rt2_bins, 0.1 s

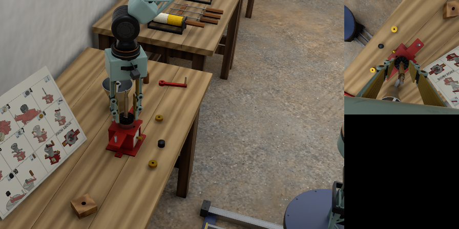R 896 341 135, 0 0 -100, 81 59 0, 53. Camera 446 1470 1078, 20 -77 -61, -95 -29 6

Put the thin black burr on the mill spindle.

0 128 128 128 128 128 128 160
